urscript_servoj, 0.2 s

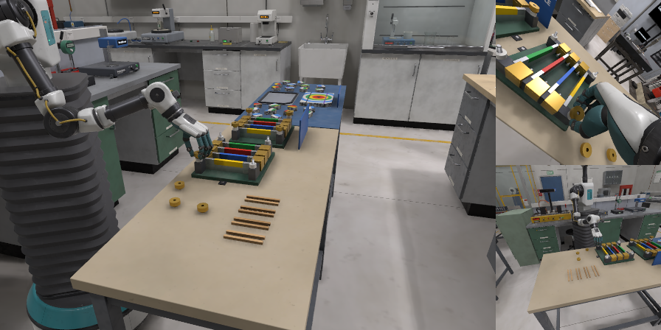R joints 15 14 93 1 -73 22, 519 -349 932, 0 1 -100, 93 -36 0, 24, tips 15 28 124, 22 67 125, 4 67 125, -12 62 121, -27 65 110. Torso joints 459. Base. Camera 447 -1401 1381, 20 88 -43, 97 -23 -1
servoj([0.2607, 0.2409, 1.6270, 0.0111, -1.2823, 0.3840])
rq_move(192)
set_thumb([0.015, 0.028, 0.124])
set_index([0.022, 0.067, 0.125])
set_middle([0.004, 0.067, 0.125])
set_ring([-0.012, 0.062, 0.121])
set_little([-0.027, 0.065, 0.110])
set_torso([0.459])
set_base([0.000, 0.000, 0.0000])

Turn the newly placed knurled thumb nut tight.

servoj([0.3393, 0.1090, 1.4935, -0.3777, -1.4007, 0.8366])
rq_move(233)
set_thumb([0.015, 0.042, 0.120])
set_index([0.021, 0.059, 0.123])
set_middle([0.005, 0.062, 0.123])
set_ring([-0.012, 0.063, 0.121])
set_base([0.000, 0.000, -0.0002])
